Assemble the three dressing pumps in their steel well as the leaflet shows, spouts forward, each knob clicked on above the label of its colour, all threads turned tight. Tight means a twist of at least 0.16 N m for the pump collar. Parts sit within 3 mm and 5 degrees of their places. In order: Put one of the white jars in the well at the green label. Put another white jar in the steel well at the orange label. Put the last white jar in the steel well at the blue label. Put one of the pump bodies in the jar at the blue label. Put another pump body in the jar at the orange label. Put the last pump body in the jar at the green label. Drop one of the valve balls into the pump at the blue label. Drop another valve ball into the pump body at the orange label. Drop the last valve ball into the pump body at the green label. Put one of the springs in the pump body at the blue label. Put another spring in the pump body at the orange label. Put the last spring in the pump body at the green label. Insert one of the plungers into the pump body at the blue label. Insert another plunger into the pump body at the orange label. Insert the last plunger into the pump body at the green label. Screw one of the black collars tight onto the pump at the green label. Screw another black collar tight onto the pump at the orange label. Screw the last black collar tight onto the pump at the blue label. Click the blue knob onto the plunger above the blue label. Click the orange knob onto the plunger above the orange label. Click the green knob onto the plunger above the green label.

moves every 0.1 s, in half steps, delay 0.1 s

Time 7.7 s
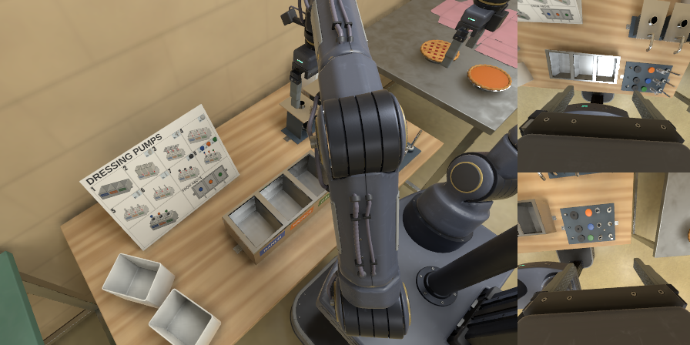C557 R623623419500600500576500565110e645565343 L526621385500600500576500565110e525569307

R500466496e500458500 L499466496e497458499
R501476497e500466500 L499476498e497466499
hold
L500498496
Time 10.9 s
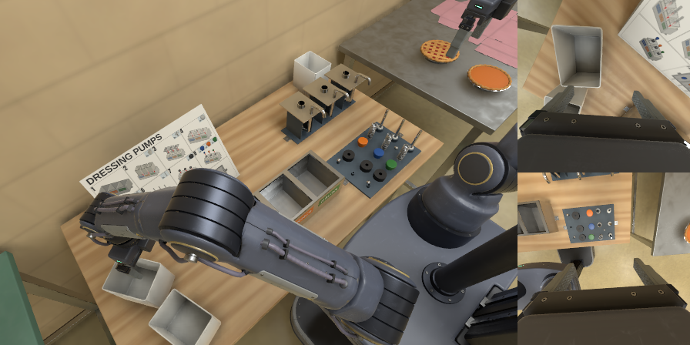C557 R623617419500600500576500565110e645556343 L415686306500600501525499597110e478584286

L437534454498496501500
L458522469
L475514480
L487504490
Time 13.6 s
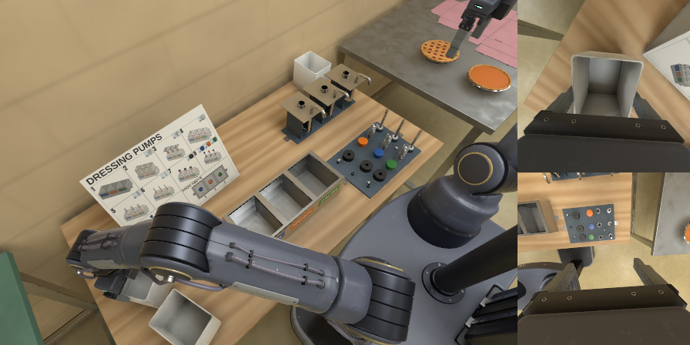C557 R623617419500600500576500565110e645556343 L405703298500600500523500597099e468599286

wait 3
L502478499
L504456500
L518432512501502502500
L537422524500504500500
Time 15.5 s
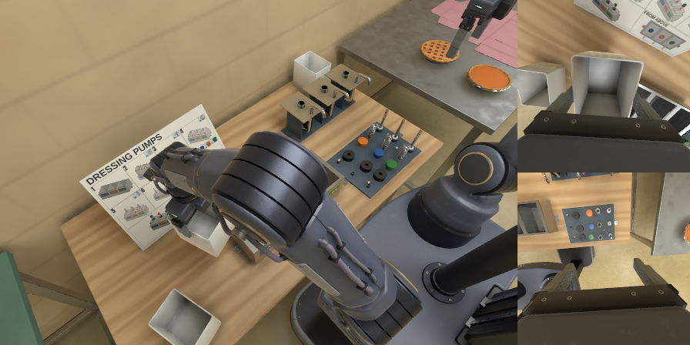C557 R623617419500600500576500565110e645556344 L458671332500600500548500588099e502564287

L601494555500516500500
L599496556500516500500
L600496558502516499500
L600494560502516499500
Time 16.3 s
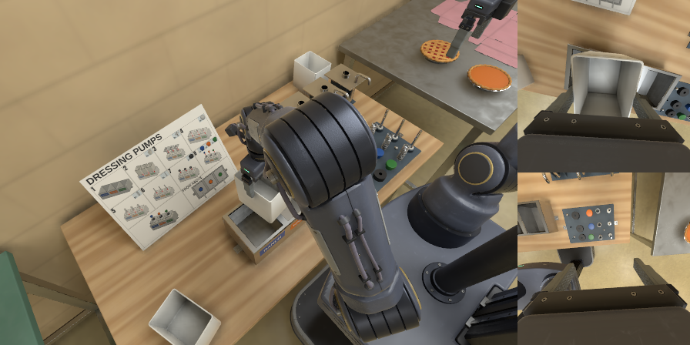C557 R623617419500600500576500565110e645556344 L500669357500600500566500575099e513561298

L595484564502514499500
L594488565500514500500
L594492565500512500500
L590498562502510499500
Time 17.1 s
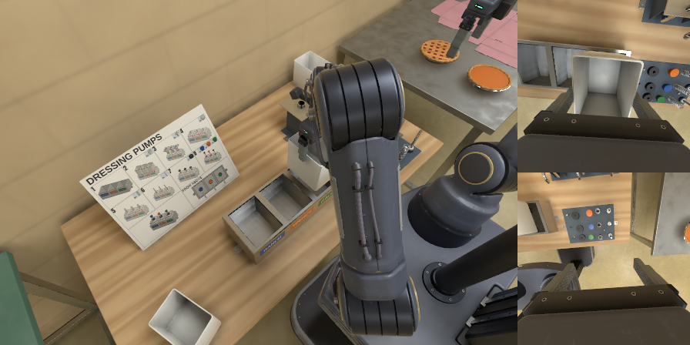C557 R623617419500600500576500565110e645556343 L534670380500600500576500565099e526566317

L499516498
hold
hold
hold
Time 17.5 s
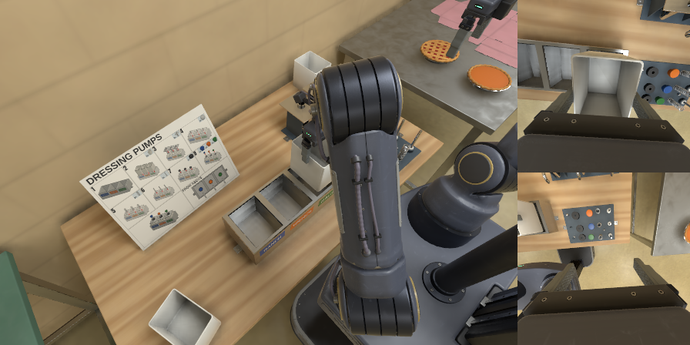C557 R623617419500600500576500565110e645556343 L535673381500600500576500565099e526567318

hold
L499498496500502500500
L496498495
L496498495500500500500
hold
L501496497
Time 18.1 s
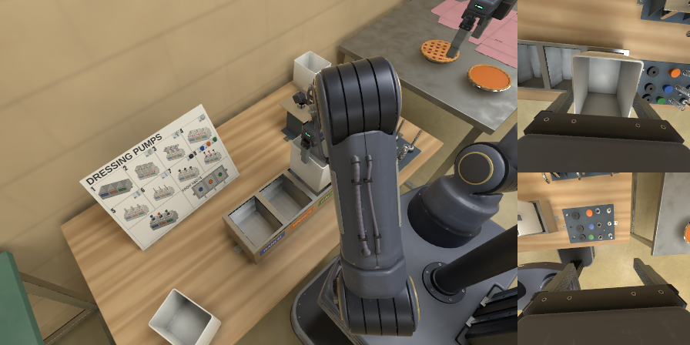C557 R623617419500600500576500565110e645556344 L534673381500600500576500565099e526567318

hold
hold
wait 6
L499508498
L499520496
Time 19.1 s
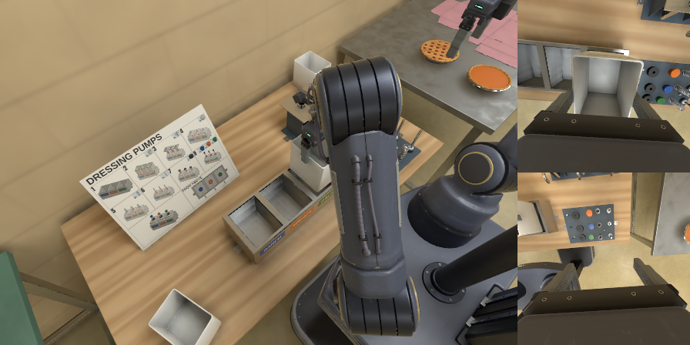C557 R623617419500600500576500565110e645556344 L534673381500600500576500565099e526567319

L499522496
L500518496
hold
hold
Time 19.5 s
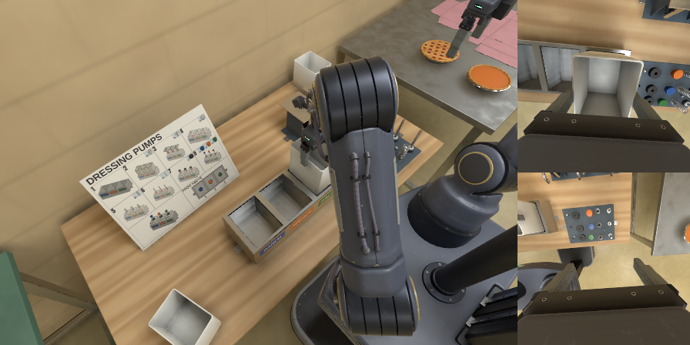C557 R623617419500600500576500565110e645556344 L534677381500600500576500565099e526568321

L499498498
hold
L499500498
L501512497
L501528497
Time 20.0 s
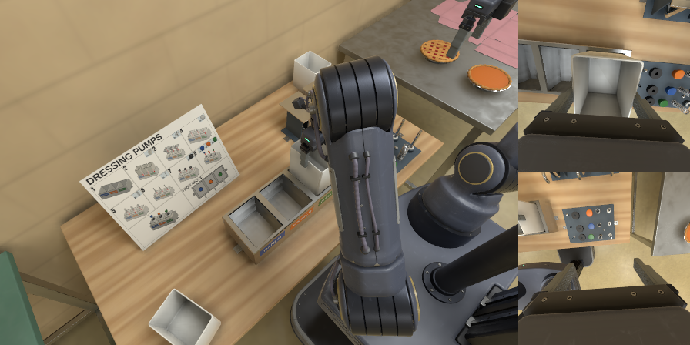C557 R623617419500600500576500565110e645556343 L534678381500600500576500565099e526569321

L499548498
L499562496
L499568496
L501562497
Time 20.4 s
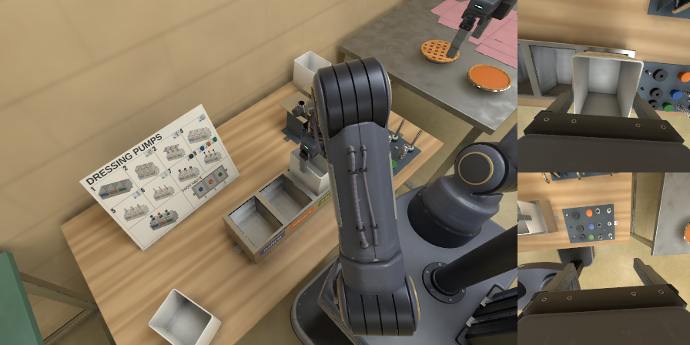C557 R623617419500600500576500565110e645556344 L534690381500600500576500565099e527574328

L501550497
L499534498
L499522496
L499514496
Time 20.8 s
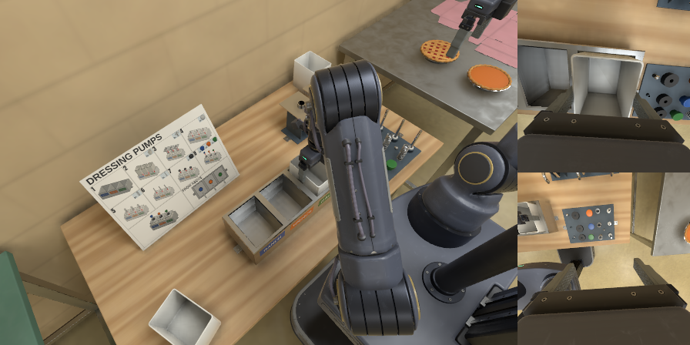C557 R623617419500600500576500565110e645556343 L534699381500600500576500565099e527578333

L501508497
hold
hold
L499498498
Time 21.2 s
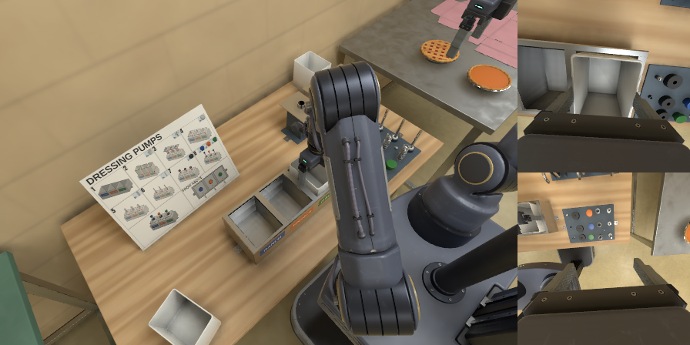C557 R623617419500600500576500565110e645556343 L534701381500600500576500565099e527580334

L499500498502500499510
hold
hold
hold
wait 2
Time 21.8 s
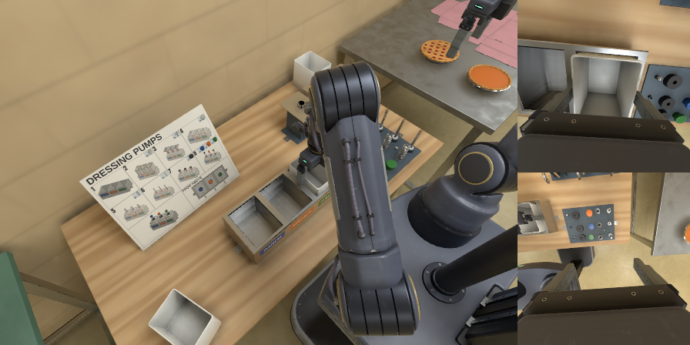C557 R623617419500600500576500565110e645556344 L534702381500600500576500565109e527580334

hold
hold
L500482496
L500466496
L501452497
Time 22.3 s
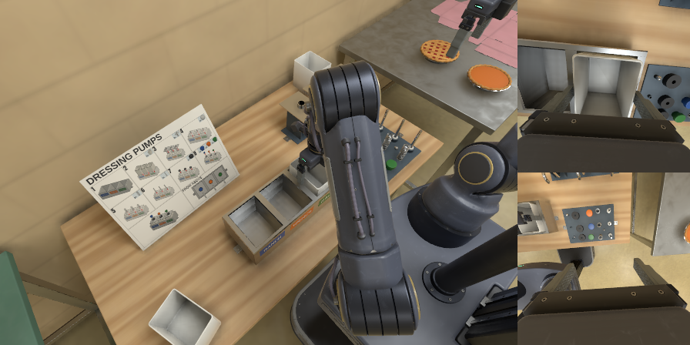C557 R623617419500600500576500565110e645556343 L534698381500600501576499565109e527578332

L499448498
L499454498
L499470498
L499484498
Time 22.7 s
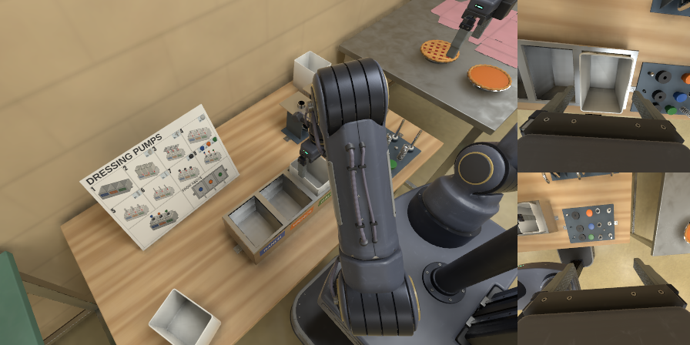C557 R623617419500600500576500565110e645556344 L534689381500600501576499565109e527573327

hold
hold
hold
B501497504
B506488516
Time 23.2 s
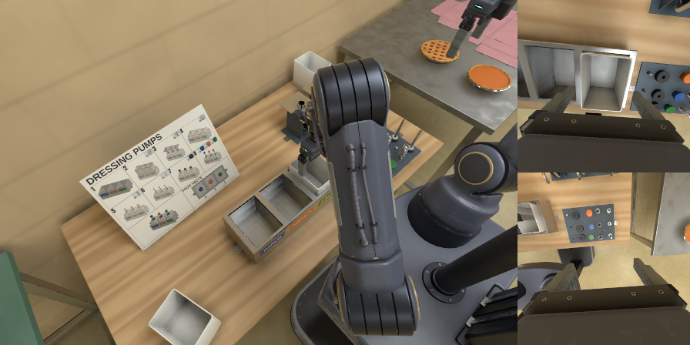C557 R623617419500600500576500565110e645556344 L534689381500600501576499565109e527573327

B512475534
B518464550
B522456560
B526451568
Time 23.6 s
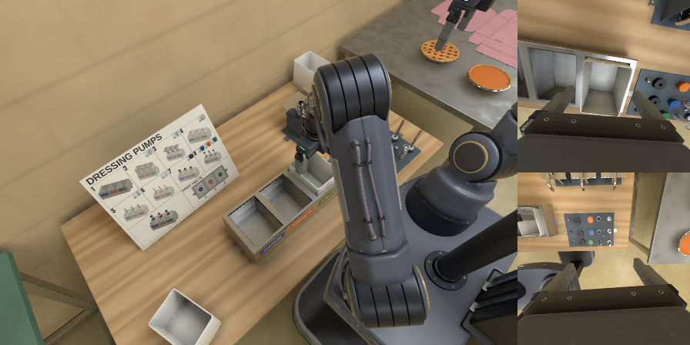C557 R614617433500600500568500573110e643556365 L530689385500600501569499573109e529573332

B526451568
R499498496 B524455563
B520461554
B514472539
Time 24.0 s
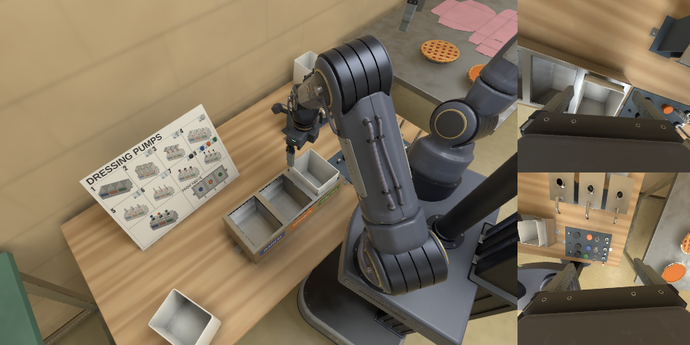C557 R595617457500600499553500585110e637556393 L521689394500600500554500584109e530573340

B507484522
hold
hold
hold
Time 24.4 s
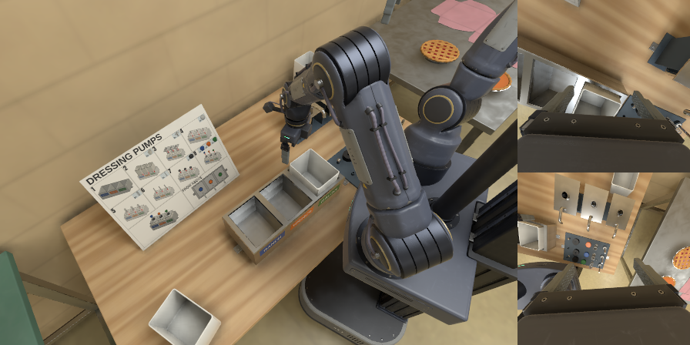C557 R589617461500600500549500587110e635556398 L518689395500600501549499587109e530573342

hold
hold
hold
hold
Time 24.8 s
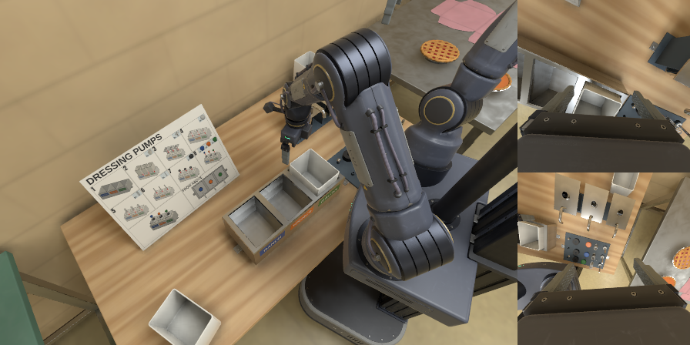C557 R589617462500600500549500587110e635556399 L518689395500600501549500587109e530573342

R493512505 L495496481
R486528518 L485492461
R474550533500504500500 L473486435500502500500
R466568545500508500500 L465482415500506500500
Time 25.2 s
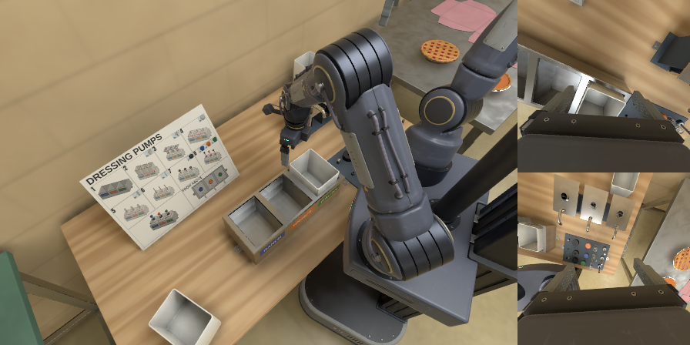C557 R586621465500600500549500587110e632556403 L516688390500600501549499587109e529571337

R459584554500512500500 L460480402500508500500
R454588558503512501500 L460478402500508500500
R450594564503514501500 L459476398500510500500
R449592567503514501500 L459476398498510501500
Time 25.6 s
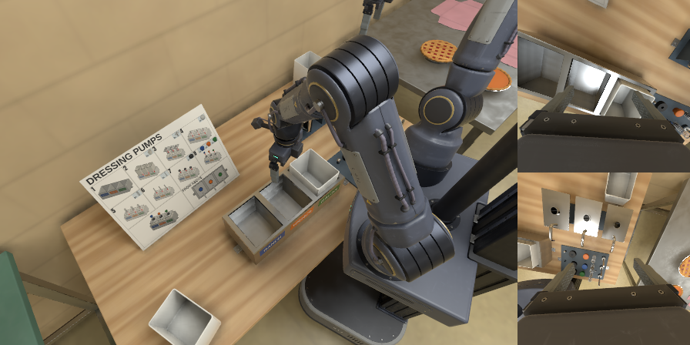C557 R579637475500600499555500584110e624558415 L509684373500600501553499585109e526566325

R449594569500516500500 L458476396498510501500
R449592569501514502500 L460474397498510501500
R449588569503514501500 L462474401500510500500
R448588570503514501500 L459472400500510500500
